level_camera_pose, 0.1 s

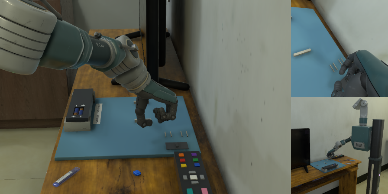R 20 466 915, -1 100 0, 86 1 52, 7, tips 18 31 106, 18 63 108, 7 44 74, -10 40 66, -22 39 60. Base. Camera 516, 0 39 92, 100 1 0
R505616479499600500586501552007t500500500i500500500m500500500r500500500l500500500 B500500500

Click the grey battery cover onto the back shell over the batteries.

R512619475499600500597501525007i500499500
